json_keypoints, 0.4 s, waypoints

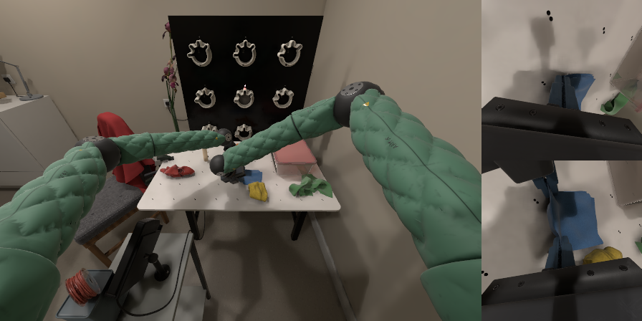R 811 24 24, 45 -42 -79, -1 -89 46, 2. L 910 22 22, -5 -46 -89, -1 -89 46, 3. Base. Head 2 36. Camera 155 6 637, 80 3 -60, 4 -100 0
{"right": {"points": [757.3, 73.8, 119.2, 811.2, 33.9, 19.1, 811.0, 13.9, 29.4]}, "left": {"points": [915.8, 77.4, 128.7, 909.5, 12.0, 27.7, 909.8, 32.2, 17.2]}, "base": [0.0, 0.0, 0.000], "head": [0.035, 0.630]}

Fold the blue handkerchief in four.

{"right": {"points": [757.3, 75.5, 117.6, 811.4, 33.0, 18.8, 811.1, 15.4, 28.2]}, "left": {"points": [916.0, 79.4, 127.3, 909.6, 12.7, 27.1, 909.9, 33.2, 16.1]}, "head": [0.034, 0.628]}
